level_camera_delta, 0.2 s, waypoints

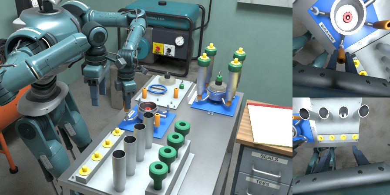R -141 510 896, 1 100 0, -20 1 -98, 62. L -67 682 1137, 0 100 0, 35 0 -94, 21. Base. Camera 783, 1 49 87, 100 -2 0

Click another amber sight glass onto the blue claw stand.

L501504501500500500479
